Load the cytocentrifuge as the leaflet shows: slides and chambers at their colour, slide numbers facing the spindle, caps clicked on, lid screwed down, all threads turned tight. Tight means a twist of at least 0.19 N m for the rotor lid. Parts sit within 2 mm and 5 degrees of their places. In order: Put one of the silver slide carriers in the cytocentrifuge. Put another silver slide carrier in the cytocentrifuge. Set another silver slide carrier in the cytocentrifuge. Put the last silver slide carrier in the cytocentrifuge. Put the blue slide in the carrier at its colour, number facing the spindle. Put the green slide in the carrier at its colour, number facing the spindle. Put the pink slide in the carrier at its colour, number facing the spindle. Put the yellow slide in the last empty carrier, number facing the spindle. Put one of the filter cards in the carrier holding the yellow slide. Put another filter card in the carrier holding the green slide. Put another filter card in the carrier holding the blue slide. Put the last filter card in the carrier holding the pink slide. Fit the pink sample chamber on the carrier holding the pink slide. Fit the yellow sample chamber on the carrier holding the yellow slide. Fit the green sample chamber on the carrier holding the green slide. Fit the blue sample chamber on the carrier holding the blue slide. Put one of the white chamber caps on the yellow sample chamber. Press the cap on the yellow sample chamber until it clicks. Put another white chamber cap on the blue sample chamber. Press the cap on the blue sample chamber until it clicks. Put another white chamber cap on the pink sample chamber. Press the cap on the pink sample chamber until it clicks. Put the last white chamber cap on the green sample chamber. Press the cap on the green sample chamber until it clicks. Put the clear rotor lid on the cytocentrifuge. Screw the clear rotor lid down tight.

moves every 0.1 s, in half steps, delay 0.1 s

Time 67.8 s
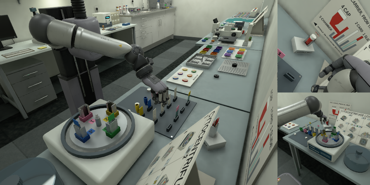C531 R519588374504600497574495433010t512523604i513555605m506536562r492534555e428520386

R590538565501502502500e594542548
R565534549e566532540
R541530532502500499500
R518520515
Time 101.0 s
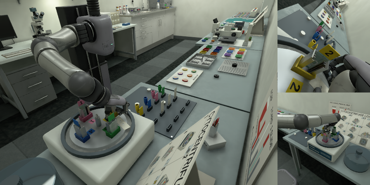C531 R477594362500600501580499560022t513515591i514563591m505537562r491534555e411539399

R501520502
hold
hold
hold
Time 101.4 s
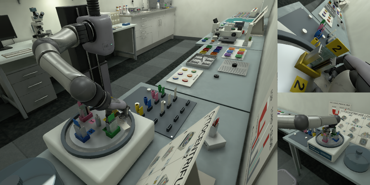C531 R478598362500600500580500560022t513515591i514563591m505537562r491534555e412540399

Rt501505500i500496501
hold
Ri500496501
Ri501495500
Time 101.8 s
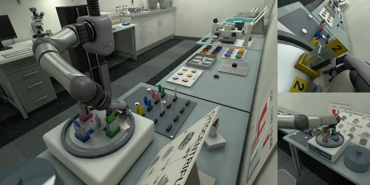C531 R478598362500600501580499560017t514519591i514560591m505537562r491534555e412540399

Rt500502500
Rt500499500i501495500
Rt500497500i500496501
R499502503t500496500i500496501
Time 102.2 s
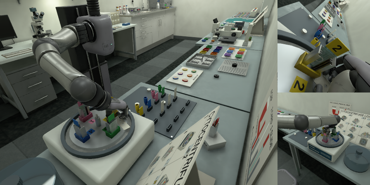C531 R478598362500600501580499560013t514520590i515555591m505537562r491534555e412540399

Ri500496501
Ri501496500
Ri501496500
Ri500496500
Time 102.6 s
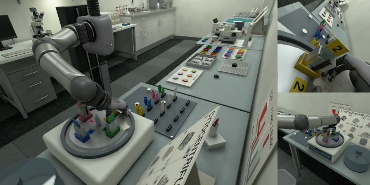C531 R478598362500600501580499560014t514517590i515551591m505537562r491534555e412540399

Rt500502500i500499500
Rt500505499i500498499m500500497r500500498
hold
Rt500505499i500496498r500500497
